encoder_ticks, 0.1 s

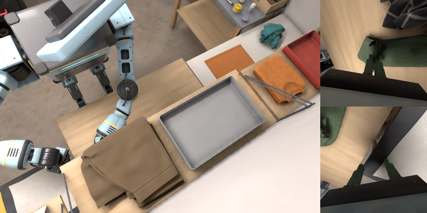R joints 113 58 -102 112 84 -77 9, 457 -297 858, -1 0 -100, 71 -70 0, 59. L joints 101 -17 -98 43 97 -94 125, 461 -96 812, -32 13 -94, 85 -40 -35, 6. Torso joints 421. Base. Camera 741 -49 1988, -25 27 -93, 53 84 10
3330,2713,883,3317,2998,1168,2148,59,3202,1852,930,2532,3147,983,3471,6,421,0,0,2048

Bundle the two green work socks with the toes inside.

3330,2713,883,3317,2998,1169,2147,59,3200,1850,928,2529,3143,986,3472,5,421,0,0,2048
